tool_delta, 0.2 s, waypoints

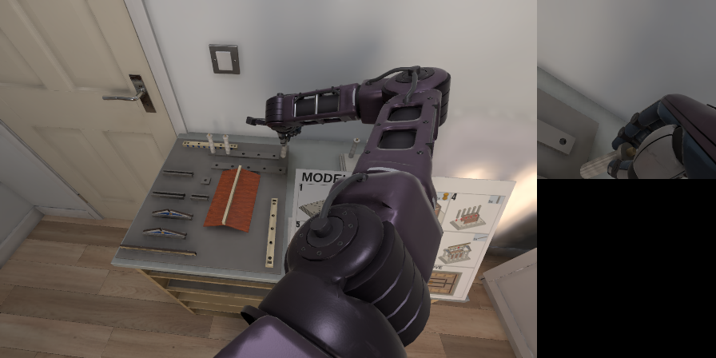R 50 486 559, 4 100 4, 33 -5 94, 9, tips 13 28 105, 20 49 105, 5 50 105, -9 34 53, -18 33 48. Base. Head -56 50. Camera 614, 0 77 64, 100 0 0

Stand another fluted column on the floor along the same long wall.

R442493496501499512491t500503500i500498500m500498500r500500500l500500500 E501500
